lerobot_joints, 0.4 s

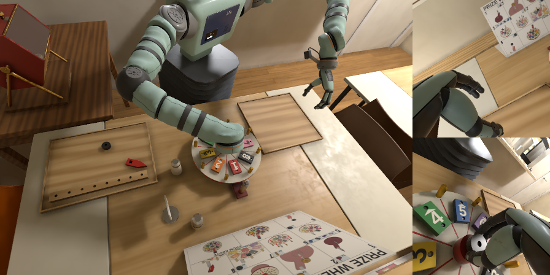R joints 74 77 -69 89 155 -90 -65, 489 -290 100, -1 -1 -100, -36 93 0, 24, tips 12 20 104, 18 57 105, 3 58 105. L joints 114 55 -101 97 -107 39 -128, 596 42 192, -9 -28 -96, -94 33 -1, 57, tips 13 -4 104, 18 -74 105, 4 -74 105. Torso joints 163. Base. Camera 684 -635 706, -37 42 -83, 68 73 7
{"right_j1.pos": 74.3, "right_j2.pos": 76.8, "right_j3.pos": -69.2, "right_j4.pos": 88.8, "right_j5.pos": 155.1, "right_j6.pos": -89.9, "right_j7.pos": -64.8, "right_grip.pos": 30, "right_thumb_x.pos": 12.0, "right_thumb_y.pos": 20.3, "right_thumb_z.pos": 104.4, "right_index_x.pos": 17.8, "right_index_y.pos": 57.1, "right_index_z.pos": 105.1, "right_middle_x.pos": 3.4, "right_middle_y.pos": 57.7, "right_middle_z.pos": 105.1, "left_j1.pos": 114.2, "left_j2.pos": 55.4, "left_j3.pos": -100.6, "left_j4.pos": 97.5, "left_j5.pos": -106.7, "left_j6.pos": 39.3, "left_j7.pos": -128.5, "left_grip.pos": 71, "left_thumb_x.pos": 12.7, "left_thumb_y.pos": -4.2, "left_thumb_z.pos": 104.3, "left_index_x.pos": 17.7, "left_index_y.pos": -74.2, "left_index_z.pos": 105.0, "left_middle_x.pos": 3.7, "left_middle_y.pos": -74.3, "left_middle_z.pos": 105.4, "t1.pos": 162.9, "forward.pos": 0.0, "left.pos": 0.0, "turn_left.pos": 0.0}

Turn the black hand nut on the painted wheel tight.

{"right_j1.pos": 69.6, "right_j2.pos": 90.3, "right_j3.pos": -70.6, "right_j4.pos": 108.8, "right_j5.pos": 128.3, "right_j6.pos": -47.0, "right_j7.pos": -30.2, "right_grip.pos": 12, "right_thumb_x.pos": 15.1, "right_thumb_y.pos": 37.1, "right_thumb_z.pos": 100.3, "right_index_x.pos": 16.9, "right_index_y.pos": 47.0, "right_index_z.pos": 102.1, "right_middle_x.pos": 3.3, "right_middle_y.pos": 51.8, "right_middle_z.pos": 103.1, "left_j1.pos": 114.2, "left_j2.pos": 55.3, "left_j3.pos": -100.6, "left_j4.pos": 97.3, "left_j5.pos": -106.6, "left_j6.pos": 39.4, "left_j7.pos": -128.6, "left_grip.pos": 72, "left_thumb_x.pos": 12.8, "left_thumb_y.pos": -4.2, "left_thumb_z.pos": 104.2, "left_index_x.pos": 17.6, "left_index_y.pos": -74.4, "left_index_z.pos": 105.0, "left_middle_x.pos": 3.8, "left_middle_y.pos": -74.5, "left_middle_z.pos": 105.4, "t1.pos": 162.8, "forward.pos": -0.1, "left.pos": 0.0, "turn_left.pos": 0.0}
